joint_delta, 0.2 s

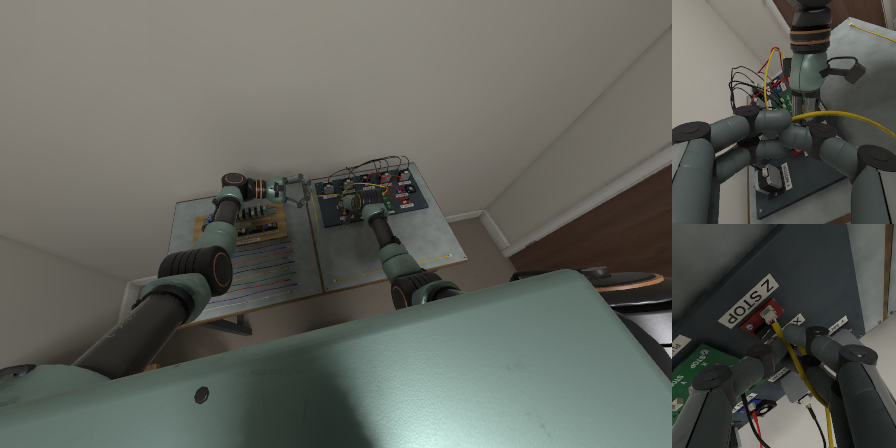R joints 16 -4 69 5 -52 -58, 624 -172 59, 53 14 -84, 44 80 41, 0, tips 0 -6 146, 12 7 148, -12 3 147. L joints 42 -5 34 69 -82 -52, 606 -39 218, 0 -95 -31, -77 20 -61, 0, tips 0 5 129, 12 -3 131, -12 -3 131. Torso joints 889. Base. Camera 121 -15 812, 50 -11 -86, -22 -98 0

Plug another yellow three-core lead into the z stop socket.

R497498502498501500500t500505498i500494498m500496499 L500500499500500500501t500486489i500512492m500512492 B500500500
